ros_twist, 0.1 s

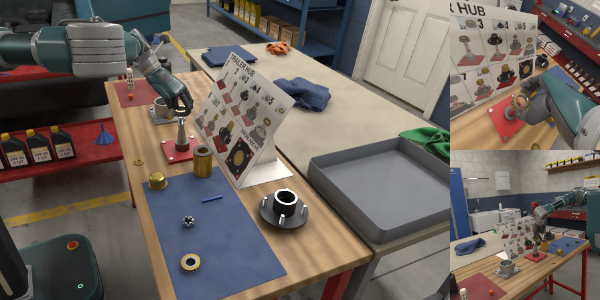R 555 -175 164, 23 12 -97, 44 -90 0, 37, tips 16 21 124, 24 73 125, 6 73 125, -10 43 56, -22 41 51. Base. Camera 237 -1024 633, 41 71 -57, 88 -47 4

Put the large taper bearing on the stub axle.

twist: {linear: {x: -0.004, y: 0.006, z: -0.042}, angular: {x: -0.07, y: 0.07, z: 0.00}}
gripper: {position: 0.022}
thumb: {thumb_x: 0.000, thumb_y: 0.000, thumb_z: 0.000}
index: {index_x: 0.000, index_y: 0.000, index_z: 0.000}
middle: {middle_x: 0.000, middle_y: 0.000, middle_z: 0.000}
ring: {ring_x: 0.000, ring_y: 0.000, ring_z: 0.000}
little: {little_x: 0.000, little_y: 0.000, little_z: 0.000}
cmd_vel: {linear: {x: 0.000, y: 0.000}, angular: {z: 0.00}}
